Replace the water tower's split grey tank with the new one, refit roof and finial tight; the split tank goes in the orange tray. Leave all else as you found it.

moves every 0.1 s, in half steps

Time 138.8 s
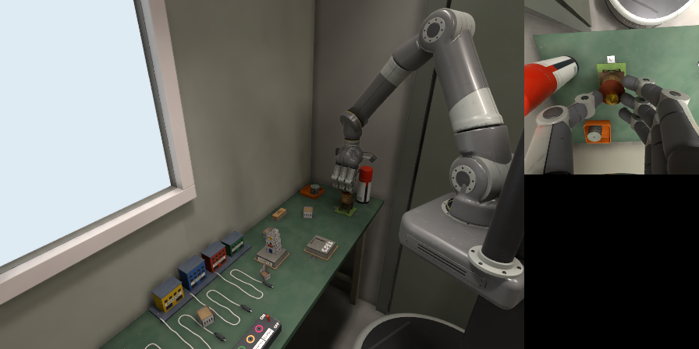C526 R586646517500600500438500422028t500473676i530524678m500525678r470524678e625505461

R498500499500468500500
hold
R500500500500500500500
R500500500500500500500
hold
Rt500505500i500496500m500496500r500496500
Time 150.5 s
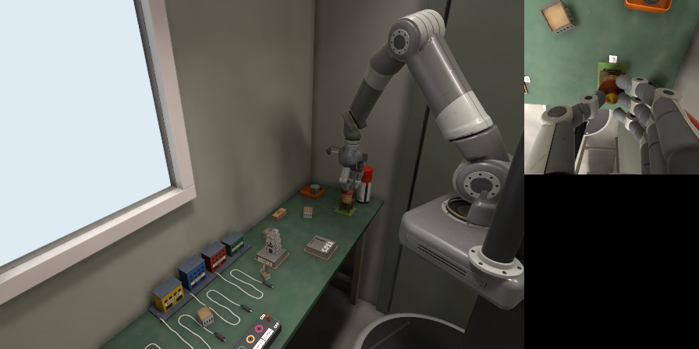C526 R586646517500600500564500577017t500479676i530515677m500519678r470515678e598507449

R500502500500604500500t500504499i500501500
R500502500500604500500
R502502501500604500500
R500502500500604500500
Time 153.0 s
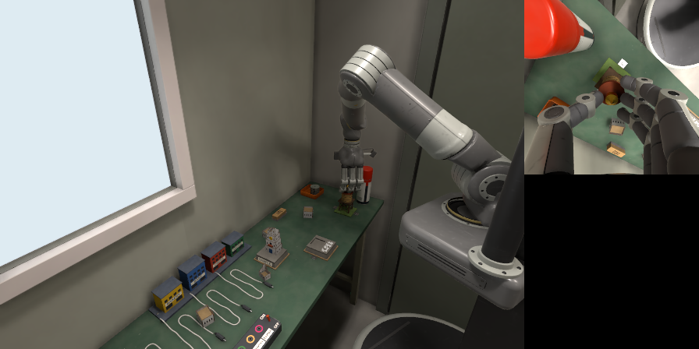C526 R586646517500600499509499400028t500474676i530522678m500525678r470522678e567525436

R500498500500398500500r500504500
R500498500500396500500i500502500
R500498500500396500500
R500500500500396500500
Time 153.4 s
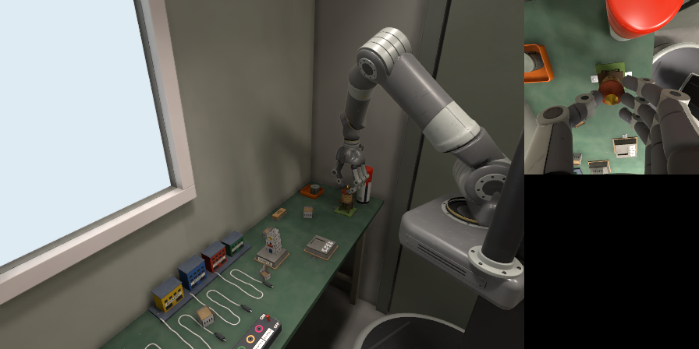C526 R586646517501600500578499437029t500473676i530525678m500525678r470525678e578516440

R500500500499396502500
R500500500499396502500
R500498500502396501500
R500498500502396501500
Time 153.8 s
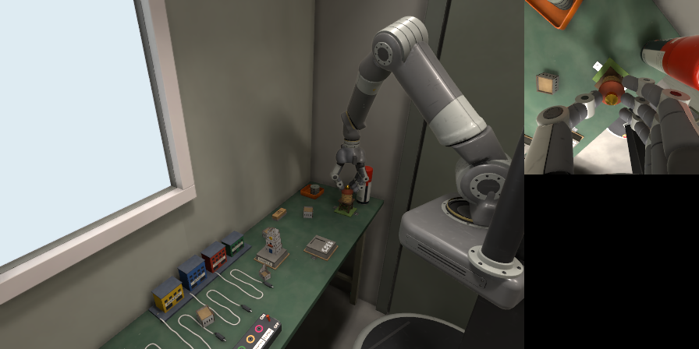C526 R586646517500600500599500513029t500473676i530525678m500525678r470525678e588510444

R501500498500396500500
R500500500500396500500
R500500500500396500500
R500500500500398500500
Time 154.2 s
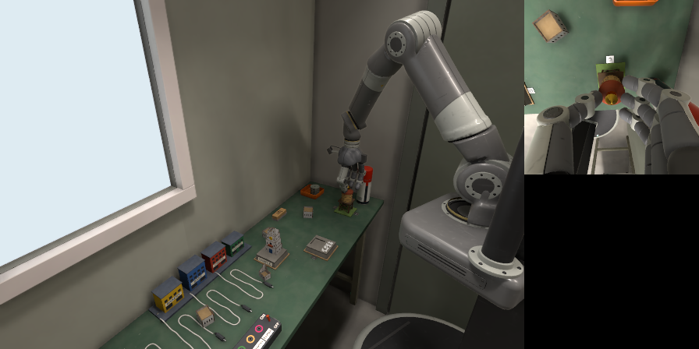C526 R586646517500600501559499581029t500473676i530525678m500525678r470525678e597507448

R500500500500398500500
R500500500498396499500
R500498500498396499500
R500498500499396502500
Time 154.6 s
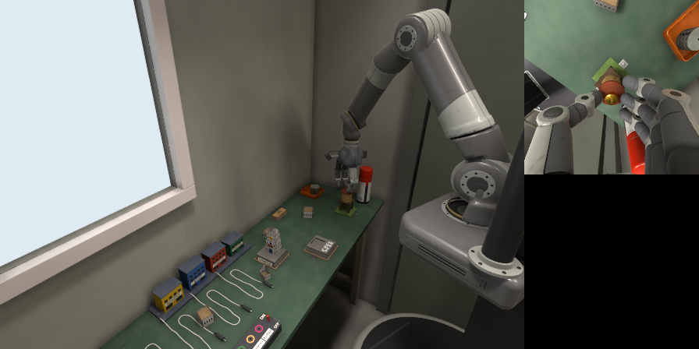C526 R585646517500600500483500599029t500473676i530525678m500525678r470525678e604505451

R503500500499396502500
R502500501500396500500
R500500500500396500500
R500500500500396500500
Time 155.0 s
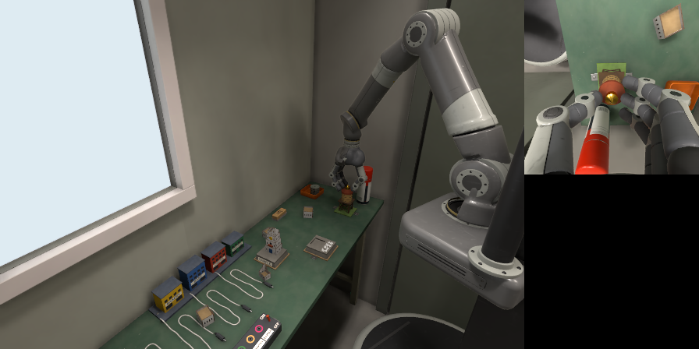C526 R586646517500600500417500556029t500473676i530525678m500525678r470525678e611505455

R500500500500398500500
R500500500500398500500
R500500500500396500500
R500500500500396500500
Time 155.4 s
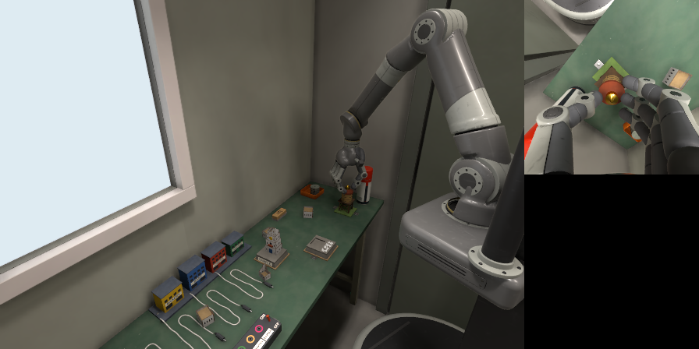C526 R586646517500600500402500480029t500473676i530525678m500525678r470525678e618505458

R500500500500396500500
R500500500498400499500e519502511
R500500500498416499500
R500500500500438500500
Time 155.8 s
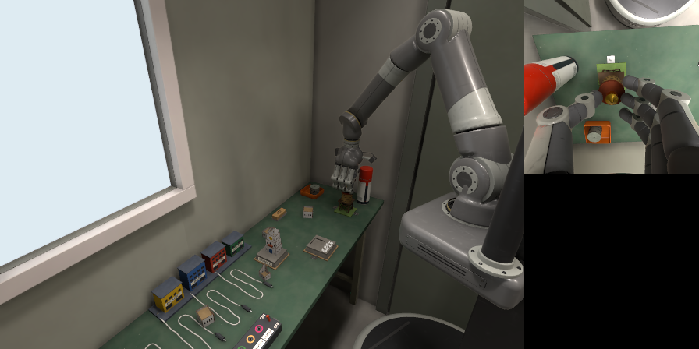C526 R585646518500600500438500422029t500473676i530525678m500525678r470525678e622505460

R501500498500466500500
hold
hold
hold
Rt500505500i500496500m500495500r500496500
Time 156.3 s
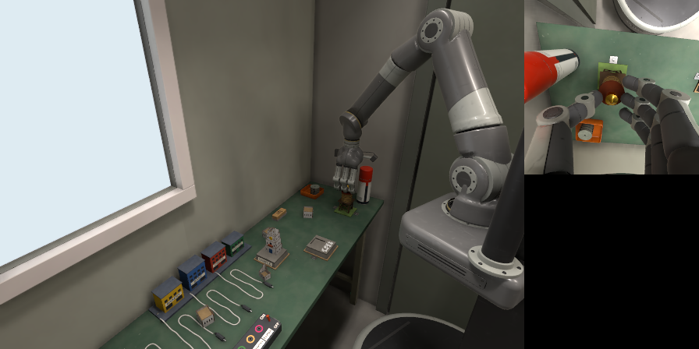C526 R586646517500600500445500416029t500473676i530525678m500525678r470525678e623505461

Rt500506500i500495500m500494500r500495500
Rt500506500i500495500m500494500
Rt500505500i500495500m500495500r500495500
Rt500502499i500499500m500499499r500501500
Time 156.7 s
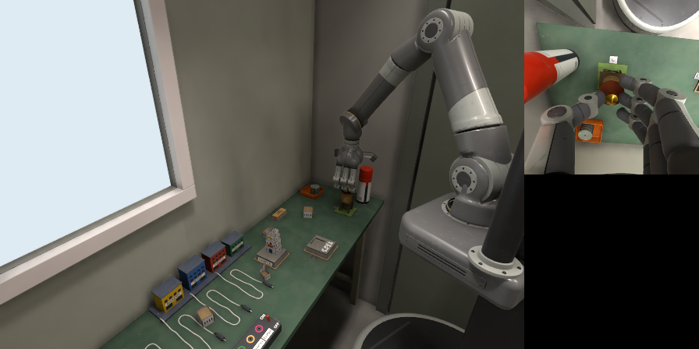C526 R586646517500600500445500416019t500478677i530520678m500520679r470520678e623505461

Rt500505497i500499499m500497498r500499499
R500500500500504500500
R500500500500522500500t500507498i500498499m500495499r500497499
R500500500500546500500t500507498i500498500
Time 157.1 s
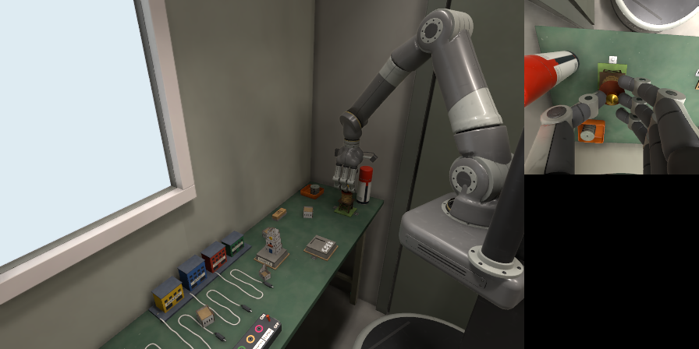C526 R586646517500600500439500421018t500480675i530518677m500520678r470519677e623505461

R500500500500574500500i500498500m500494499
R500500500500594500500
R500500500500602500500t500505499
R499500502501604498500m500495499
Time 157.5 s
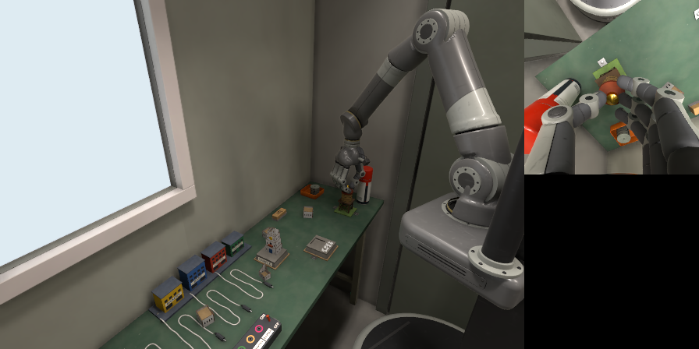C526 R586646517499600499403499475017t500480676i530516677m500520678r470517677e619505459

R499500502501604498500
R499502502501604498500
R500502500500606500500t500506497
R500502500500604500500t500507497m500495498e466500484
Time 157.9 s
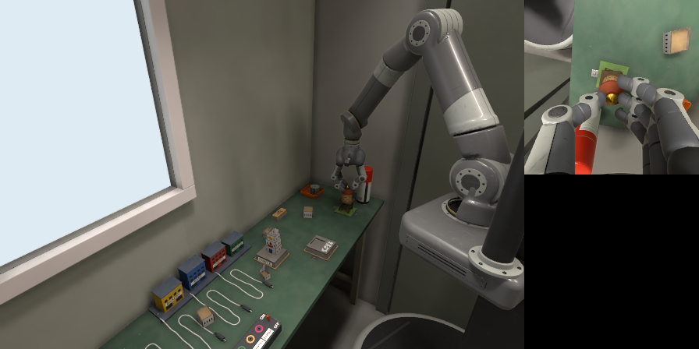C526 R586646517499600500415500552017t500480676i530516677m500520678r470517677e613505456

R502502501501604498500m500494498r500499500
R499502502501604498500
R502500501500604500500t500507498
R502500501498604499500t500508497r500499500
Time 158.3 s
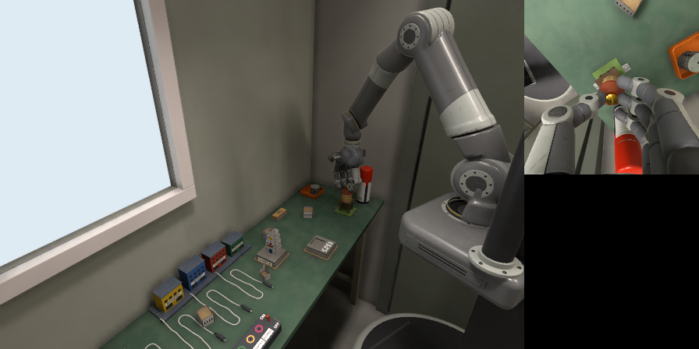C526 R586646517499600501478499598017t500480676i530516677m500520678r470517677e606505452

R500502503498604499500t500509497i500499499m500493498
R499502502500606500500
R502502501500606500500t500510496i500498499r500499499
R502502501500604500500
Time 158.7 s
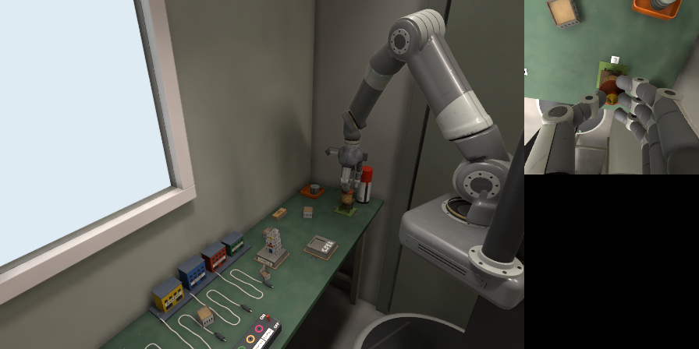C526 R585646517500600500556500583016t500480676i530515676m500520678r470516677e599506449

R502502501500604500500t500512496i500498500m500492498r500498500
R502502501498606499500
R502502501498604499500t500513495i500498500m500491498r500498500
R503502500500604500500
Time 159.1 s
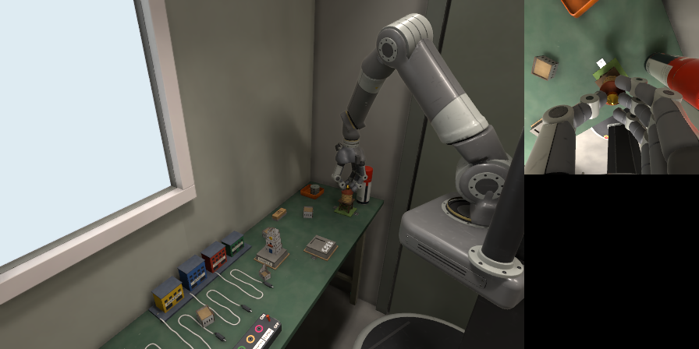C526 R585646518500600500598499518016t500481676i530513676m500520678r470514676e590509445

R504504498500606500500t500514494i500498499m500488496r500497499
R504504498499606502500t500512496i500499500m500490497r500499500
R504504498499604502500t500510496e450530481
R504504495499606502500t500509497i500501501m500491498r500501501
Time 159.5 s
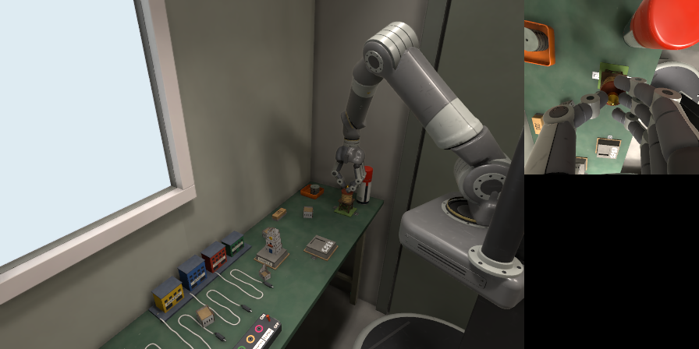C526 R585645518500600501581500442015t500482675i530512676m500521679r470512676e580514441

R501504493498606499500t500507498i500502501m500492498r500502501
R502506494498604499500t500506498i500502501
R503506497500604500500t500505499i500503501m500493498r500503501
R503504497500602500500t500504499m500493498
